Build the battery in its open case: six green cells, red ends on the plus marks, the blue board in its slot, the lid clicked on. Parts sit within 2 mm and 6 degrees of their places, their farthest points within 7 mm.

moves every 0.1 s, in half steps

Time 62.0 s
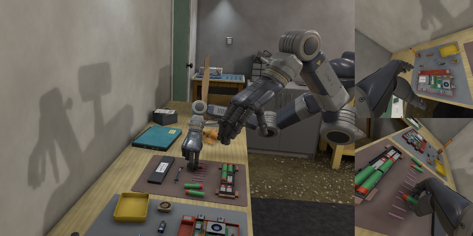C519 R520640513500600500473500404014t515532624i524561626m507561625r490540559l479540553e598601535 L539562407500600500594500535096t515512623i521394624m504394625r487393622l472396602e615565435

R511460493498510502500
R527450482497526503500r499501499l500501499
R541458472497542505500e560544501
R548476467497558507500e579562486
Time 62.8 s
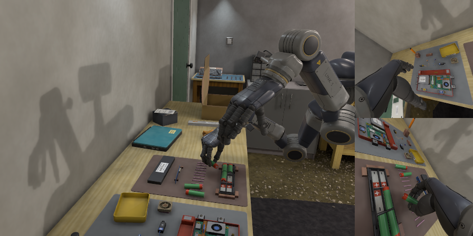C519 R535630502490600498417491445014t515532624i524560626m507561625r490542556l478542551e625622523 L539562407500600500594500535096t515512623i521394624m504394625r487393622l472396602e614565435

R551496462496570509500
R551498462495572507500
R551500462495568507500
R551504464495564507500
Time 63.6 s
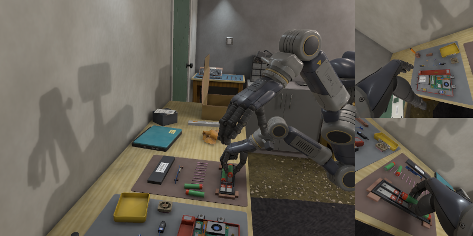C519 R552633490482598504404481521014t515532624i524560626m507561625r490542556l478542551e652628475 L539562406500600500594500535096t515512623i521394624m504394625r487393622l472396602e615565435

hold
R502500500500498500500
hold
hold
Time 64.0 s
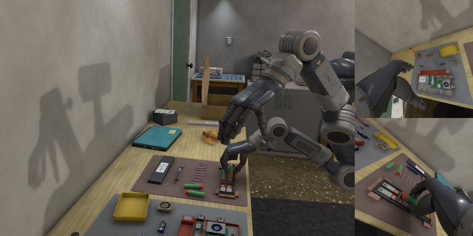C519 R552633490482598503404481520014t515532624i524560626m507561625r490542556l478542551e653628475 L539562407500600500594500535096t515512623i521394624m504394625r487393622l472396602e615565435

R503504497
R503510497500502500500
R503514497
R504514499
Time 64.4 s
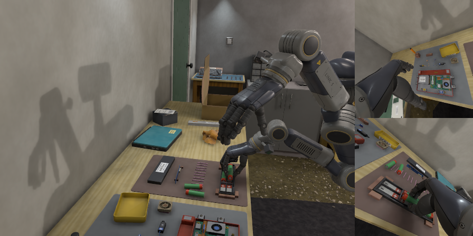C519 R552635490482598504404481521014t515532624i524560626m507561625r490542556l478542551e654627473 L539562407500600500594500535096t515512623i521394624m504394625r487393622l472396602e615565435

hold
hold
Rm499495499r500501500
hold
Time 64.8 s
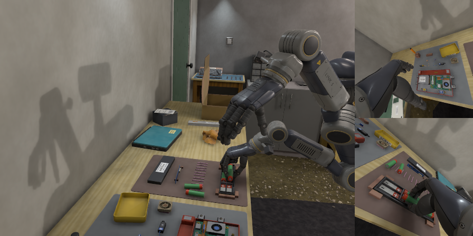C519 R552636490482598504404481521014t515532624i524560626m506561626r490543556l478542551e655626472 L539562407500600500594500535096t515512623i521394624m504394625r487393622l472396602e615565435

hold
hold
R500498498499500496500t501506499i499496499m500498499
R500496498498500490500t500501500i500499500m501500500
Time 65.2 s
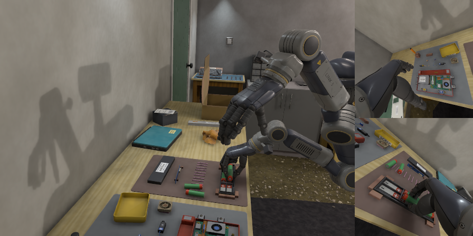C519 R552636489484599503404484521015t515531625i524561626m506561626r490543556l478542551e654627473 L539562406500600500594500535096t515512623i521394624m504394625r487393622l472396602e615565435

R502490500497500488500t500499500i500502500m500502500
R506484501497500488500t500498500i500503500m500503500
R514482499497498488500t500497500i500504500m499504500
R521486495497498486500
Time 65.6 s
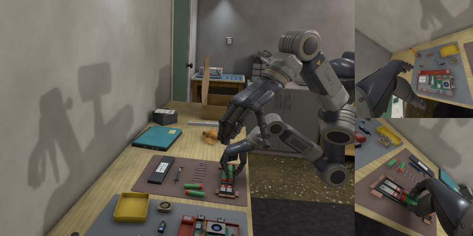C519 R554633489493600501402493520021t515529625i524564626m506565626r490543556l478542551e646630486 L539562407500600500594500535096t515512623i521394624m504394625r487393622l472396602e615565435

R519496494497500486500t500499500i500503500r500500503l500499501
R514506497497500488500m500501499r500498506l501498505
R510518498i499500499r500499504l500499504
R508524498r500498505l501499506
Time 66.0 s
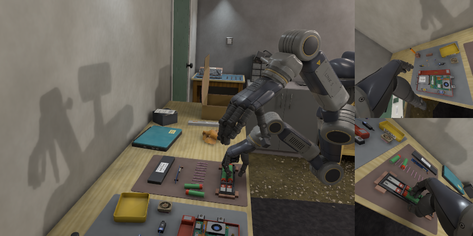C519 R556635489499600499402499521023t515528625i524567626m506566625r490542561l478540555e644630490 L539562407500600500594500535096t515512623i521394624m504394625r487393622l472396602e615565435

R507518496m501500500r500498503
R506514499r500498503l501499504
Rm501499501r500500502
Ri500496500
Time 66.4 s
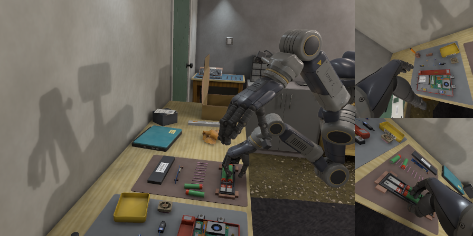C519 R556636489498600500402498521023t515528625i524568625m507564625r490540565l479539559e646630486 L540562406500600500594500535096t515512623i521394624m504394625r487393622l472396602e615565435

R504508499
R502494500m500502501
R497482497501502496500i499496500m500502501
R477474491502520498500
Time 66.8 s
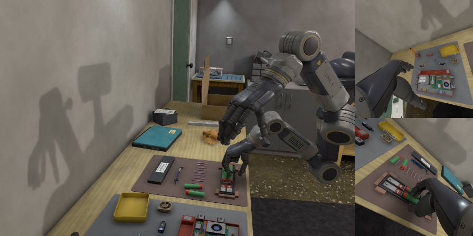C519 R556633488500600500403500523022t515528625i524564626m507566626r490541565l479539559e642631493 L539562407500600500594500535096t515512623i521394624m504394625r487393622l472396602e615565435

R457476483500538498500i500501500r500500501
R440482481500556500500
R431490477500570500500
R439492475500564502500
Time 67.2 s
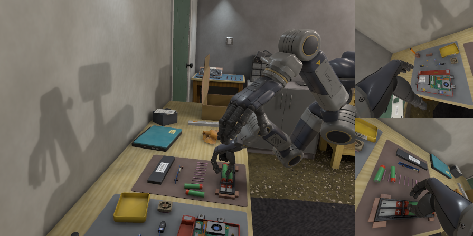C519 R542631484501600500422501562023t515528625i524565625m507566626r490540566l479539559e614623512 L539562407500600500594500535096t515512623i521394624m504394625r487393622l472396602e615565435

R459494481500546502500
R473496488498536502500e459492456
R475496489498532502500e483508424
R475498489500530502500e491510406
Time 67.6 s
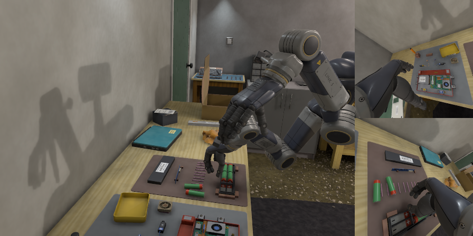C519 R535630482500600499440500580023t515528625i524565625m507566626r490540566l479539559e603621502 L539562407500600500594500535096t515512623i521394624m504394625r487393622l472396602e615565435

R471500488500534500500e488500402
R464502486500542500500e477486401
R460500485502546502500e468474407
R455500484502550502500e458460415
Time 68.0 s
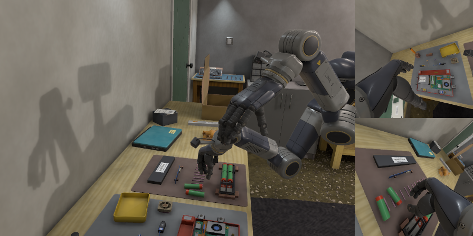C519 R526630479500600500471500596023t515528625i524565625m507566626r490540566l479539559e599618481 L539562406500600500594500535096t515512623i521394624m504394625r487393622l472396602e615565435

R446504479500558500500e443438421
R450512479500554500500e443432439
R467522483500534502500
R484524493500516502500
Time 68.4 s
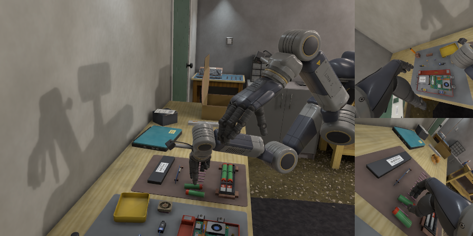C519 R517634475500600500503500600023t515528625i524565625m507566626r490540566l479539559e588607468 L539562406500600500594500535096t515512623i521394624m504394625r487393622l472396602e615565436

hold
hold
R504498499
hold
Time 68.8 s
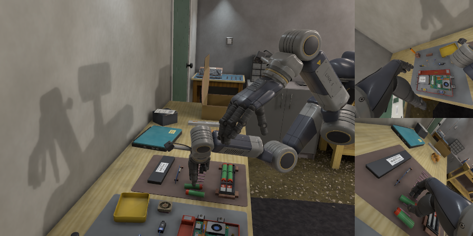C519 R516635475500600500504500600023t515528625i524565625m507566626r490540566l479539559e588606468 L539562407500600500594500535096t515512623i521394624m504394625r487393622l472396602e615565436

R502502500
R502512500
R504520501
R504522501
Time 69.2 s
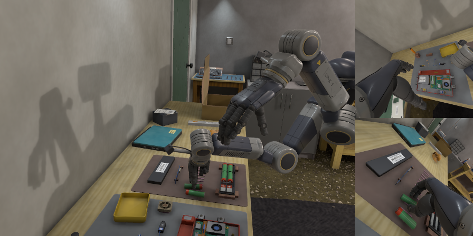C519 R516638475500600500504500600023t515528625i524565625m507566626r490540566l479539559e588607468 L539562407500600500594500535096t515512623i521394624m504394625r487393622l472396602e615565435

R504518499
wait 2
R502498500
hold
Rt500506500i500495500m500494500
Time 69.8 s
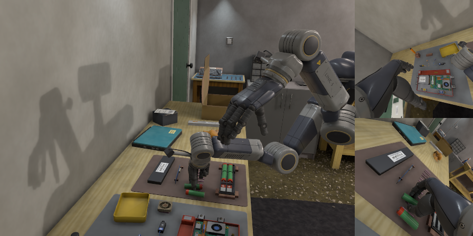C519 R516640475500600500504500600023t515528625i524565625m507566626r490540566l479539559e589607468 L539562407500600500594500535096t515512623i521394624m504394625r487393622l472396602e615565436

hold
Rt500506500i500494500m500494500
Rt500500499i500493499m500499499
Rt500504499i499497499m499496498
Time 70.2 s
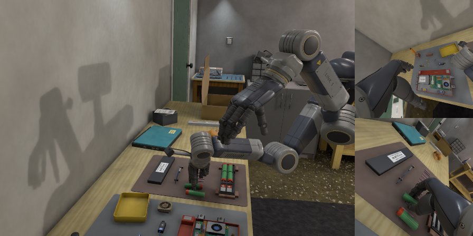C519 R516640475500600500504500600017t515530625i524562626m507562626r490540566l479539559e589607468 L539562407500600500594500535096t515512623i521394624m504394625r487393622l472396602e615565436

Rt501509498i499496499m499495498r500500499
Rt501514496i499495498m499493497r500500497l500500498
Rt502515496i499494498m500492497
Ri499493498r500500497l501500497
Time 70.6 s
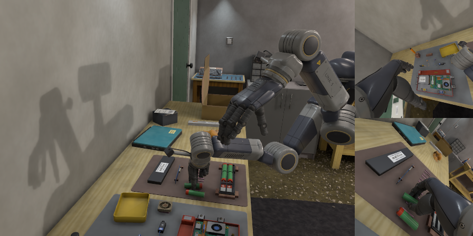C519 R516640475500600500504500600014t515533625i524562626m506562626r490540563l479539558e589607468 L539562407500600500594500535096t515512623i521394624m504394625r487393622l472396602e615565436

Rt501512497m500491497r500500497
Rl501501497
Rr500500497
hold
R503496497t501512496r500500497l500500498
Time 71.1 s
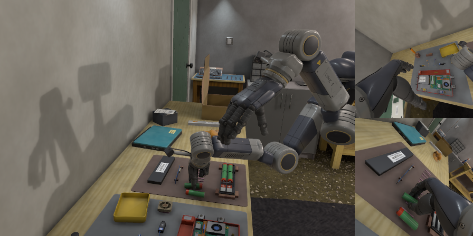C519 R516640475500600500504500600014t515533625i524562626m507562626r491540560l479540554e589607468 L539562407500600500594500535096t515512623i521394624m504394625r487393622l472396602e615565435

R503480497
R507464496500492500500
R520452497500470500500m499493497r499501498l500501498
R537456500500448500500
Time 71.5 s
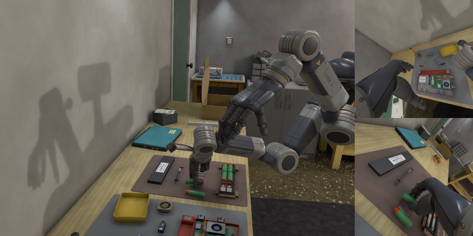C519 R518634475500600500494500600014t515532625i524561626m507561626r490540558l479540552e590609469 L539562406500600500594500535096t515512623i521394624m504394625r487393622l472396602e615565435

R547472500500434500500
R549488497500426500500
R549494497500424500500r500502499l500501499
R551496497500424500500
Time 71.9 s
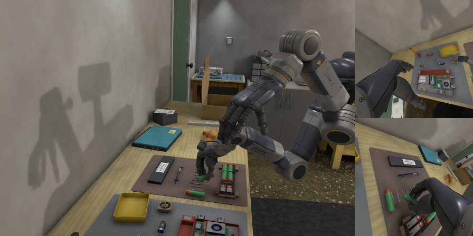C519 R528630475500600500444500583014t515532625i524561626m506561626r490541556l478541551e605621477 L539562407500600500594500535096t515512623i521394624m504394625r487393622l472396602e615565435

R551498497500424500500
R551500497500424500500
R549502497500426500500
R545506498500438500500
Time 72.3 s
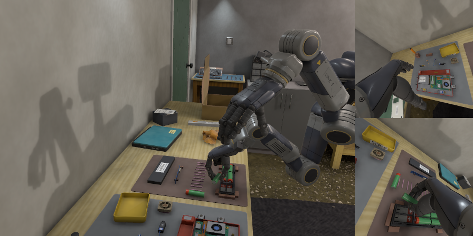C519 R538630474500600500408500539014t515532625i524561626m506561626r490543556l478542550e620628485 L539562407500600500594500535096t515512623i521394624m504394625r487393622l472396602e615565435

R533512499500460500500
R520514497500480500500
R510508498500492500500
hold
